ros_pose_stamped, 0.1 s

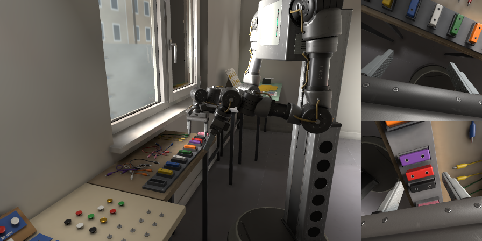R 438 -134 804, 4 0 -100, 90 -43 3, 79. L 417 158 862, 38 -11 -92, -28 -96 0, 110. Base. Camera 559 1132 1235, -3 -96 -27, -100 3 -2
right_pose: {position: {x: 0.4381, y: -0.1342, z: 0.8040}, orientation: {x: 0.847, y: 0.531, z: 0.016, w: 0.010}}
right_gripper: {position: 0.0790}
left_pose: {position: {x: 0.4171, y: 0.1581, z: 0.8623}, orientation: {x: 0.969, y: -0.140, z: 0.200, w: 0.029}}
left_gripper: {position: 0.1100}
base: {forward: 0.0000, left: 0.0000, turn_left: 0.000}

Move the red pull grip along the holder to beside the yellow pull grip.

right_pose: {position: {x: 0.4401, y: -0.1264, z: 0.7920}, orientation: {x: 0.842, y: 0.540, z: -0.002, w: 0.002}}
left_pose: {position: {x: 0.4170, y: 0.1578, z: 0.8624}, orientation: {x: 0.969, y: -0.140, z: 0.200, w: 0.029}}
